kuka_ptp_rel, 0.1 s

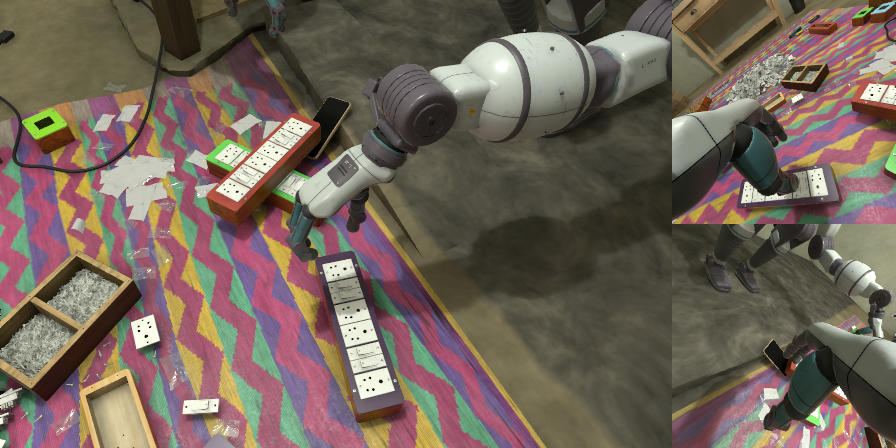R joints 72 46 -44 88 88 -84 -97, 654 -277 247, 0 0 -100, -50 87 0, 103, tips 21 -4 153, 30 119 155, 6 119 155. L joints 49 17 -7 95 10 -59 11, 765 279 187, 0 0 -100, -100 -3 0, 62, tips 21 -17 153, 30 -99 155, 6 -99 155. Torso joints 69. Camera 996 713 824, -30 -55 -78, -88 47 1

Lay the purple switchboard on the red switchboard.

R: GRIP(102.4)
L: PTP_REL {A1 0.05, A2 0.93, A3 -0.11, A4 -0.92, A5 1.67, A6 1.11, A7 -1.27}
L: GRIP(76.3)
L: SET_thumb({thumb_x 0.0, thumb_y 3.4, thumb_z 0.0})
L: SET_index({index_x 0.0, index_y -3.2, index_z 0.0})
L: SET_middle({middle_x 0.0, middle_y -3.2, middle_z 0.0})
